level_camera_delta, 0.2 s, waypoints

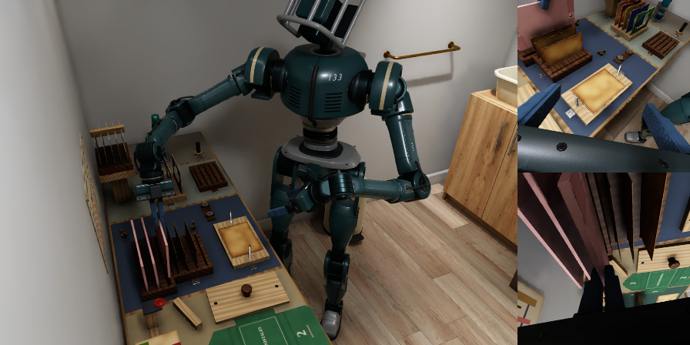R -303 800 956, 12 89 -45, 93 6 37, 5. L 63 757 987, -73 57 38, 50 6 86, 110. Base. Camera 980, 0 55 84, 100 1 0

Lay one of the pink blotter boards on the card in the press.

R519463508494500515495 L500500500 B500500500
